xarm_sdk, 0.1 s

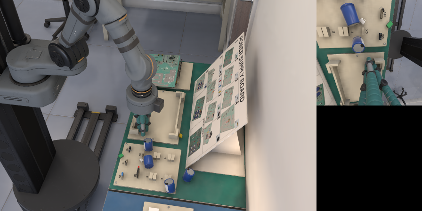R 485 -105 819, -1 2 -100, -75 -66 0, 11. Base. Camera 655 -861 1775, -10 67 -73, 99 15 0
arm.set_servo_cartesian([485.4, -104.8, 818.5, -180.0, 1.3, -48.3])
arm.set_gripper_position(73)
base.move(0.0, 0.0, 0.0)

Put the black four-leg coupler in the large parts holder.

arm.set_servo_cartesian([485.4, -104.8, 819.5, -180.0, 1.3, -48.3])
arm.set_gripper_position(60)
base.move(0.0, -0.3, 0.0)
